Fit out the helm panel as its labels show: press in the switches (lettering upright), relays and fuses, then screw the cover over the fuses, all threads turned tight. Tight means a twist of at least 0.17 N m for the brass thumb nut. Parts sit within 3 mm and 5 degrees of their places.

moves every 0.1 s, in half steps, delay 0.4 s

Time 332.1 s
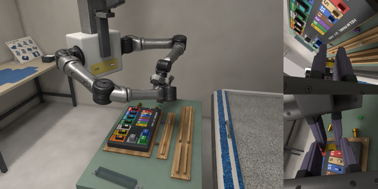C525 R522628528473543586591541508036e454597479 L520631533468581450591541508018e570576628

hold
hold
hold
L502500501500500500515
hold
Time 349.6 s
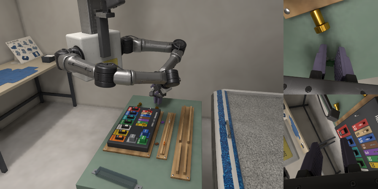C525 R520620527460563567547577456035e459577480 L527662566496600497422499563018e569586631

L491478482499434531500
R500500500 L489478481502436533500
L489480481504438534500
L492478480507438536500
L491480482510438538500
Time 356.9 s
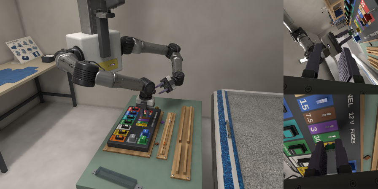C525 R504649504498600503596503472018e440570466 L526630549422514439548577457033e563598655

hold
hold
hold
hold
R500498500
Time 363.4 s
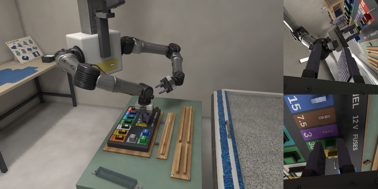C525 R503656503500600500597500474026e441573466 L526630549422514439548577457033e563598655

R500510500
hold
R500500500
R500500500500500500474
hold
R500500500
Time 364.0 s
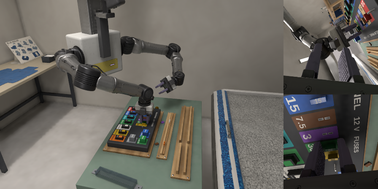C525 R503658503500600500597500474026e441574466 L526630549422514439548577457033e563598655

hold
hold
hold
hold
R500498500
R500496500
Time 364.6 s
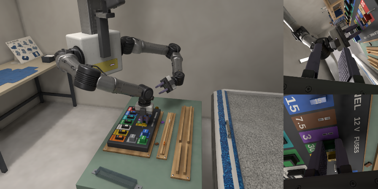C525 R503658503500600500597500474018e441574466 L526630549422514439548577457033e563598655

hold
hold
R500496500500500500512
hold
hold
R500498500
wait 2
R500494500 L500492500
R500484500 L500478500
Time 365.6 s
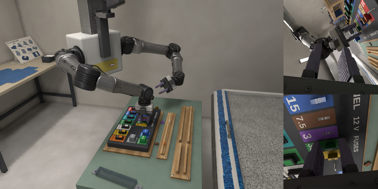C525 R503657503500600500597500474030e441574466 L526630549422514439548577457033e563598655

R500468500 L500468500
R500452500 L500466500
R500446500 L500474500
R500446500e494464501
R500462500e493468500
R500482500e496486499 L500500500
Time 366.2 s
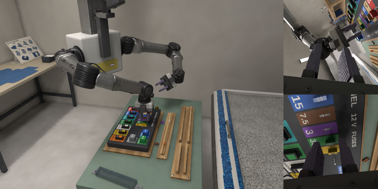C525 R503652503500600500597500474030e440572466 L526625549422514439548577457033e564596656

hold
hold
hold
B504502500
B514508500
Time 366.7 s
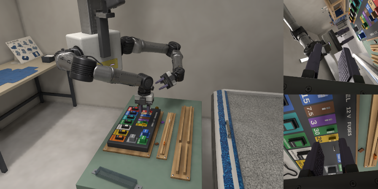C525 R503642503500600500597500474030e438564465 L526623549422514439548577457033e564595656

R504500498 L504498498 B527517500
B539523500
B544526500
B542526500
B535520500
B523513500
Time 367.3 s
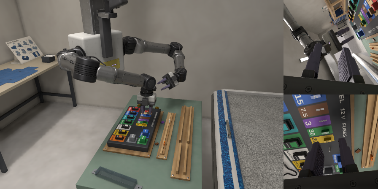C525 R509642502500600500597500474030e445564464 L532623548422514439547577457033e570595655

hold
hold
hold
hold
hold
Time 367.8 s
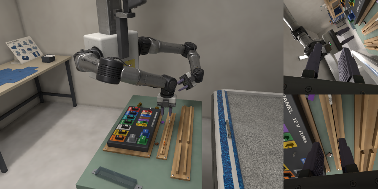C525 R534642495500600500597500474030e468564458 L557622541422514439548576457033e593595648

hold
hold
hold
hold
R501500498500498500503
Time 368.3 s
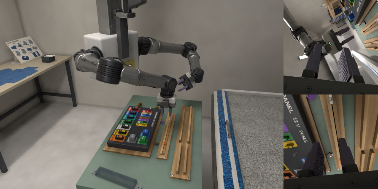C525 R533642495500600500597500474030e467564458 L556623541422514439548577457033e593595649

R499502494502484504500
R495502487505468511500
R492504473509452516500
R489508459512440518500
R488512451514436519500
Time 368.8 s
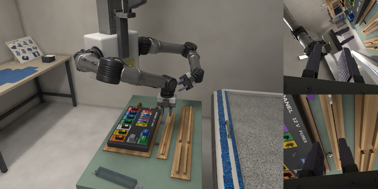C525 R533642495500600500597500475030e467564458 L556623541422514439548577457033e593595649

R487514448517436518500
R487516445520434516500
R485518444523434516500
R483520447526436515500
R481522449527438514500
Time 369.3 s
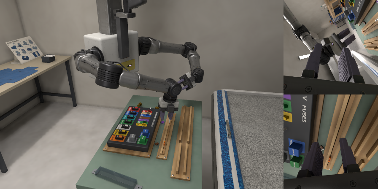C525 R530644487485599505597514521033e466569456 L556623541422514439548577457033e593595649

R479526452530438513500e507526504
R476532460530442513500e510528507
R480532477525454510500e510526507
R481532492518468505500e501524503
R484524499511484502500
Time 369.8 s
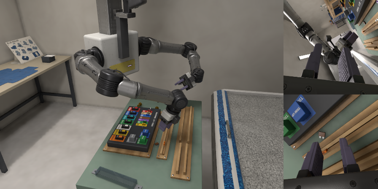C525 R526649472465593512564514576033e466578456 L556623541422514439548577457033e593595649

R488518499
R494510501
hold
hold
hold
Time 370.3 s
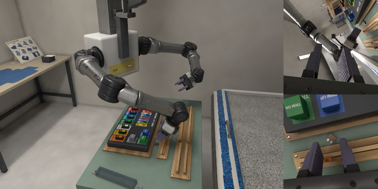C525 R521657466453587516531500595033e467585457 L556623541422514439548577457033e593595649

R492506502
R485514504
R478524507
R477528509
R485528504
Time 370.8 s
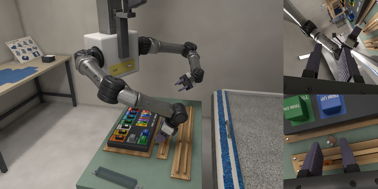C525 R520658466452587516531500595033e467585457 L556623541422514439548577457033e593595648

R496524502
R502518501
R502512501
hold
hold
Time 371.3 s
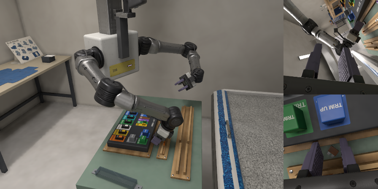C525 R515665468452587516531500595033e464588455 L556623541422514439548577457033e593595648

R498500499499500502467
hold
R500502500500500500500
hold
hold
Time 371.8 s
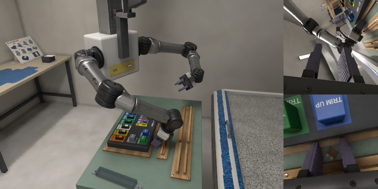C525 R515667468453587516531500595033e465590456 L556623541422514439548577457033e593595648

hold
hold
hold
R498488499
R497470498
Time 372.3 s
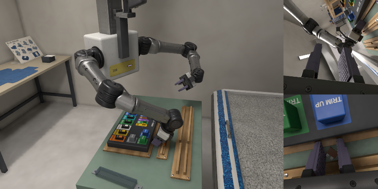C525 R515667468452586516531500595023e465590456 L556623541422514439548577457033e593595648

R492450490498508499500
R481438478499516497500
R457440449499528497500
R433454424498538499500e414468466
R419474409500540500500e411476471
R417492405502540501500
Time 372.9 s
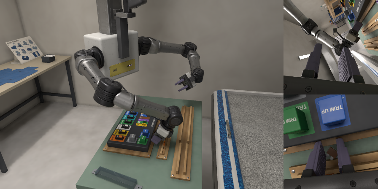C525 R514661467453587516533501594023e462586454 L556623541422514439548577457033e593595648

R420514407502540501500
R426534414502540501500
R448546441502532501500
R472552469499520502500
R492540490499508502500
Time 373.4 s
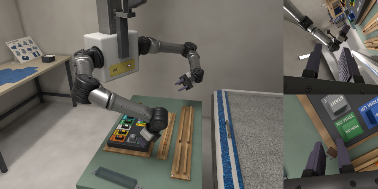C525 R497651446462587530563500578023e440579446 L556623541422514439548576457033e593594649

R501524498500502500500
R501512498
R500506500
hold
hold
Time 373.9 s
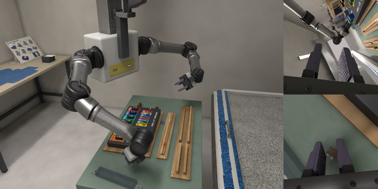C525 R485662433470587540580500560023e432587446 L556623542422514439548577457033e593595648

hold
hold
R500500500497494501500
R498502499494490501500
R498506499493484500500
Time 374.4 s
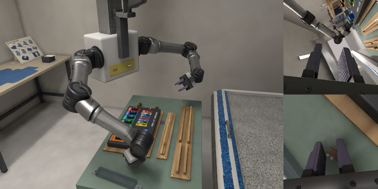C525 R485664433470587540580500560023e433588446 L556623541422514439548577457033e593595648

R498508499491480499500
R498510499493482500500
R498512499494484501500e509492501
R500510500496490502500e509496501
R501506498e504502501
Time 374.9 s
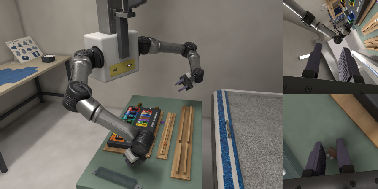C525 R485664432466588533574503567023e433587446 L556623541422514439548577457033e593595648

R500504500500500500500e500504500
Re500500500
hold
hold
R500500500500500500515
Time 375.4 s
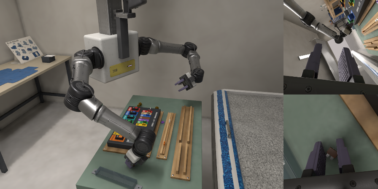C525 R485667432463589526567506574023e435587446 L556623541422514439548577457033e593595649

hold
hold
hold
hold
hold
L500500500498500499500
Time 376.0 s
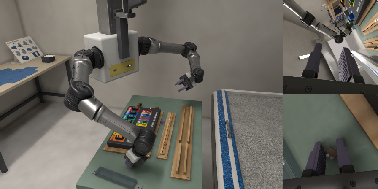C525 R485667432463589526567506574023e435587446 L556623541422514439548577457033e593595649

R504490498 L498500499489506488500
R507480493498502499500 L497500498477512477500
R511474491492508497500 L493498496465518466500
R510474490486516495495 L490498493457524456500
R507476490478530490500 L488498492452526453500
R502478489471542485500 L486496488451526455500
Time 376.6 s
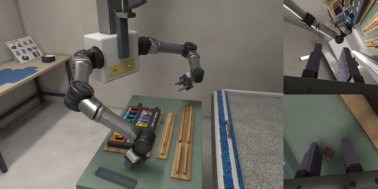C525 R485666432463589526567506574038e435586446 L555623541421515440550573453033e593595648

R498480492471546483500 L485496487450528456500
R498482492472548481500 L483494486450530456500
R501486491476548479500 L485494487450530459500
R501490491479546478500 L483494486450530459500
R499500494484536484500e467490502 L484496484450532459500
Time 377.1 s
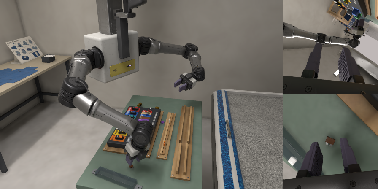C525 R487659429475595518582512556033e429581445 L553622539417525450556525421033e594596643

R499510497489524488500 L482494483450534459500
R501514498496512492500 L485494483451534462500
R500516500 L482494483451534462500
R500510500 L482494483451536462500e504496469
L482494483450536464500
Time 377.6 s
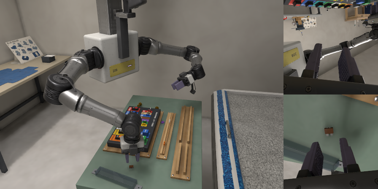C525 R487656427497600502599503515033e416577445 L548621535416537460527465410033e595598635

L483494482451538465500
L482494483454540464500
L482492483453540463500
L482494483453540466500
L483494482453542466500
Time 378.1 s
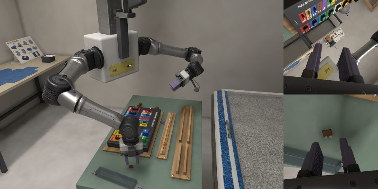C525 R487659427500600500600500510033e415578445 L544619531420550466479425437033e596599626

L482494480456544465500
L482492480456546465500
L485492480456546465500
L483492482458546466500e499488466
L483494482460546466500
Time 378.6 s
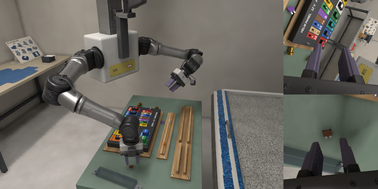C525 R487659427500600500600500510033e415578445 L539617526428563471437423490033e596599617

L485492480459548465500
L483492482460550466500
L483492482462550467500
L485494480463550465500
L485494480464550464500
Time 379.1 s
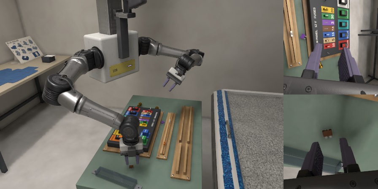C525 R487659427500600500600500510033e415578445 L534615520439574473425455548033e596597606

L483492482464552464500
L485492483466552465500
L487494484471550468500
L492496490482530480500
L498498496
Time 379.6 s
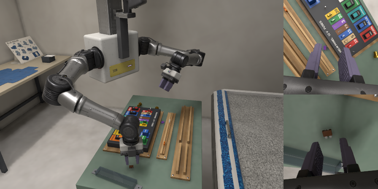C525 R487659427500600500600500510033e415578445 L530613515452582471452503587033e594595596

hold
L500500500500500500500
hold
L498500499499504497500
L493496493488522485500
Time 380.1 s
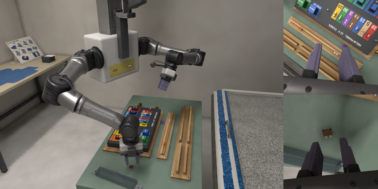C525 R487659427500600500600500510033e415578445 L527612511460586467487530595033e593592590

L488494485477544470500
L486492481471554464500e495472475
L488492482473554462500e492474473
L488492485474554460500e492478476
L487494484474554460500e491476474
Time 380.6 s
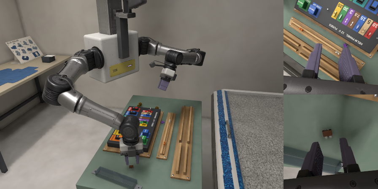C525 R487659427500600500600500510033e415578445 L526612511462587467495534594033e592592589

L490494483476554460500
R500500500 L490494486476554460500
L492492487478556458500
L493494488480554458500
L496496492486542467500
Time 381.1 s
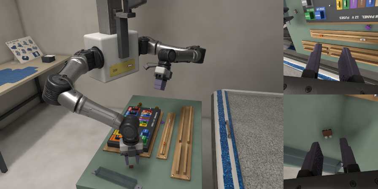C525 R487659427500600500600500510033e415578445 L523610506476588460555546569033e590585581

L498498496490530476500
L500500500493516488500
hold
hold
hold
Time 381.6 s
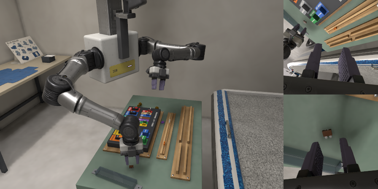C525 R487659427500600500600500510033e415578445 L521608503488587452593527525033e589579577

R499508494
R500518490500498500500
R501528488
R502534489500498500500
R502530494
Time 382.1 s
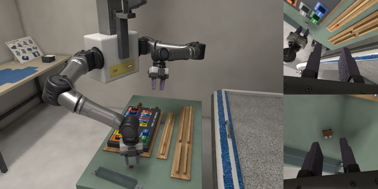C525 R487659427500600500600500510033e415578445 L521608503489586451596522517033e589578577

R498526499
R500518500
R500512500
hold
hold
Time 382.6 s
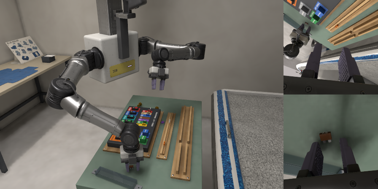C525 R487667424500600500599500511033e418582445 L521608503489586451596522517033e589578577

R500500500500500500467
hold
hold
hold
hold
hold
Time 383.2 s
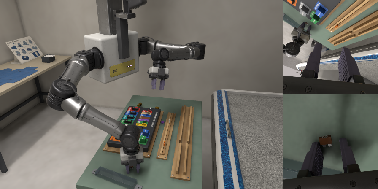C525 R487669424500600500599500511033e418584445 L521608503489586451596522517033e589578577

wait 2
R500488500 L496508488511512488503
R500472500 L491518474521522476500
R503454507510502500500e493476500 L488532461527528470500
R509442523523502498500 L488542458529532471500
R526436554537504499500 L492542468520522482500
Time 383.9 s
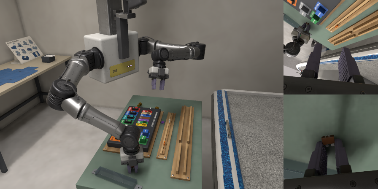C525 R487669424500600500599500511018e418584445 L521608503489586451596522517033e589578577

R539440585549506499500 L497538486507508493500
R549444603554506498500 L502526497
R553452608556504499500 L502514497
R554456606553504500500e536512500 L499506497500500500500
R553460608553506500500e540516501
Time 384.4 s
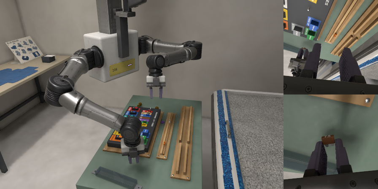C525 R490656430501599516600498509019e417579445 L518617493500596472600499496036e579573562

R553462611555504501500e537524503
R553464611555504501500e543534505 L500500500
R554466609557504502500e540544508
R551466602558504500500e541546511
R539476577549504502500
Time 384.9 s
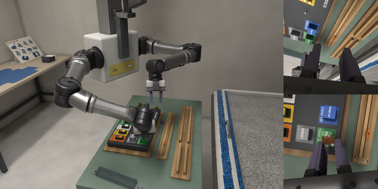C525 R503643459503579561600495502018e425582445 L518621493501596473600498495036e578576561

R526484551538504501500
R512492525523502501500
R503496509513500499500
R502500504507500500500
R502500501
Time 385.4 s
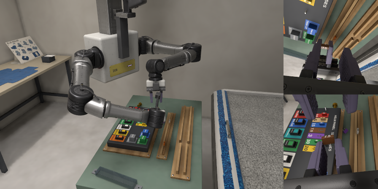C525 R517634486505539592600497496018e436592447 L518621493501596473600498495036e578576561

hold
hold
hold
hold
L499510497
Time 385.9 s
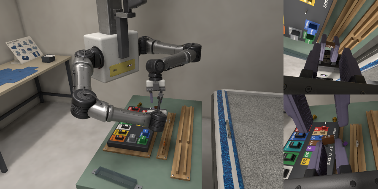C525 R518633490505527596600498495018e438597448 L518621493501596473600498495036e578576561

L499520494502500501500
L498524492
L500522493
L501518496
L501512498
hold
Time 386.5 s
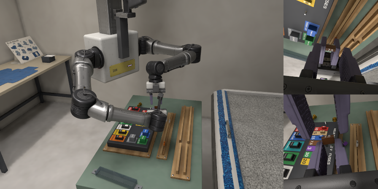C525 R518633490505527596600498495018e438597448 L518624492500596474600498495036e578577560

hold
L500500500500500500464
hold
hold
hold
hold
